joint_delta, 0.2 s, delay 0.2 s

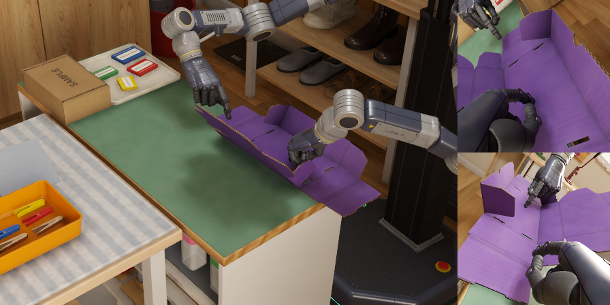R joints 35 62 -47 58 86 -95 -73, 559 -190 876, 0 14 -99, 6 99 14, 0, tips 33 78 94, 29 110 121, 6 40 64, -10 37 58, -22 37 55. L joints 42 59 -66 86 77 -85 -40, 495 133 858, -3 10 -99, -26 96 10, 0, tips 33 -78 95, 28 -110 121, 6 -40 64, -10 -37 59, -22 -37 54. Torso joints 508. Base. Camera 1479 1178 1954, -47 -65 -59, -82 57 1

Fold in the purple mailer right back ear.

R399583521307475566476500t500500500i500500500m500500500r500500500l500500500 L491505479494473492514500t500500500i497519505m500500500r500500500l500501500 T499 B500500500
